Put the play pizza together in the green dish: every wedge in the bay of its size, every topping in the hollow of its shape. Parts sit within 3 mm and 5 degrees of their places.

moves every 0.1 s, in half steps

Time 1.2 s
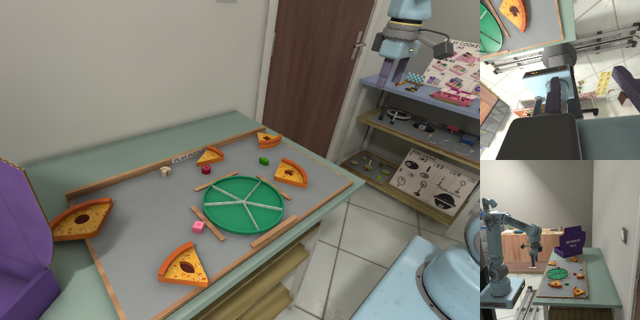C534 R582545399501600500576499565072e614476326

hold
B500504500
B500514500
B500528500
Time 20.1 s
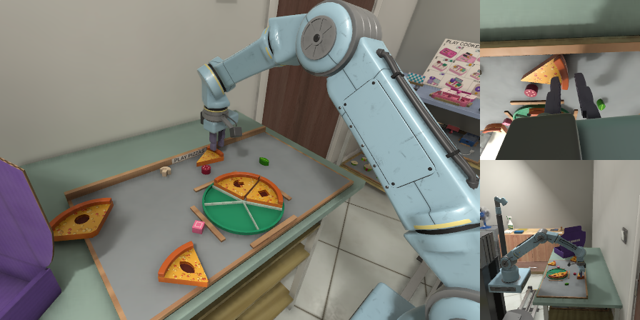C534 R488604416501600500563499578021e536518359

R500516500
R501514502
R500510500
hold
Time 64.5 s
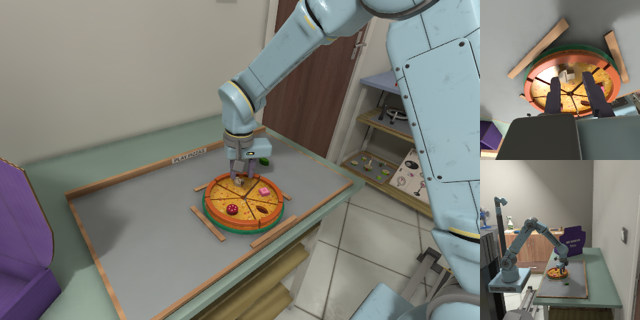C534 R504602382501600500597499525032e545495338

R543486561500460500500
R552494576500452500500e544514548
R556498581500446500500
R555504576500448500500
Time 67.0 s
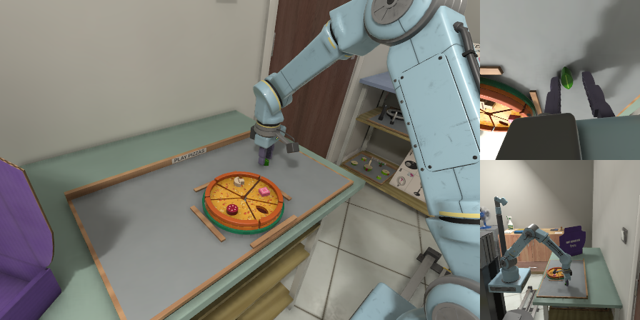C534 R523609409501600500559500581028e559505358

hold
hold
R500500500500500500495
hold
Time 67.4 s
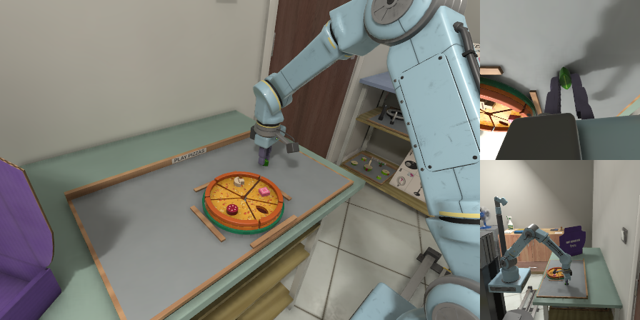C534 R523609409501600500559500581016e559505358

R500494500
R500486500
R500474496
R498460489
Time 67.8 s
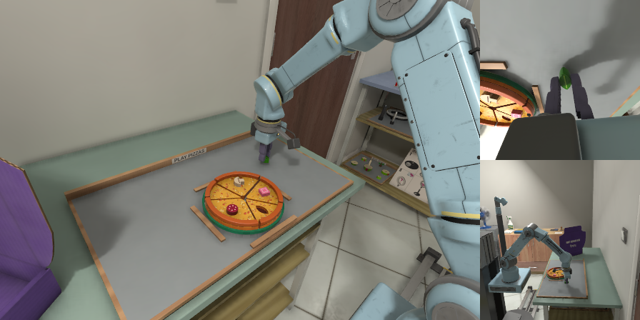C534 R523606409501600500559500581016e559504356

R496458467
R494468438500502500500
R491482414500504500500
R489492400500504500500
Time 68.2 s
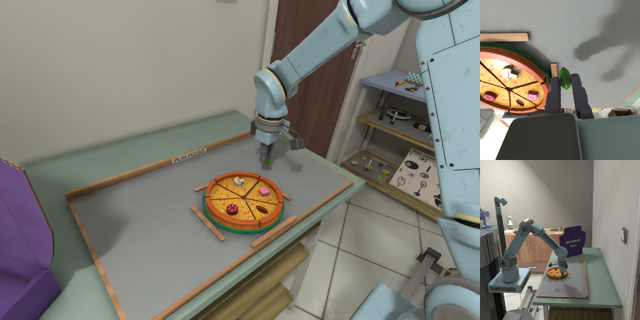C534 R522599394501600500561499579016e560496346

R490498398500504500500
R489500396500504500500
R490500402499504498500
R490500409497504499500
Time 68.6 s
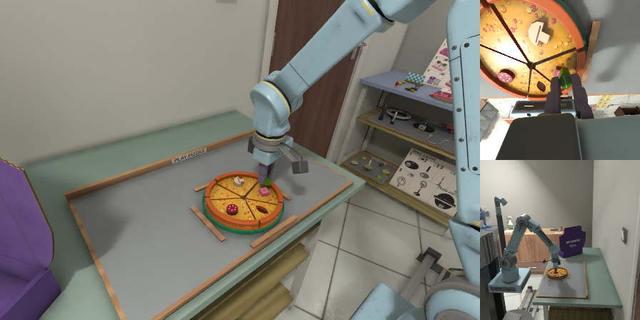C534 R520599372501600500563499578016e559488334

R492502423
R493504436500502500500
R496508453
R497514469500502500500
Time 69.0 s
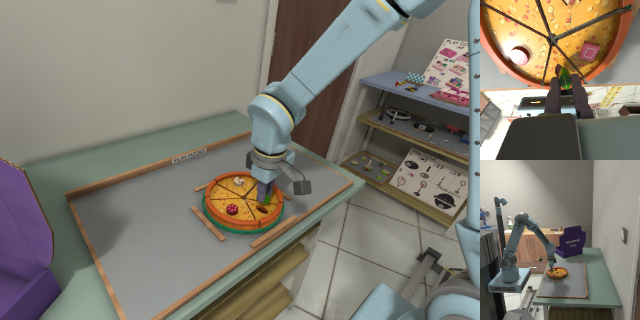C534 R518600359501600500564499577016e558485326

R498516482
R499514494
R499510498
R500508500
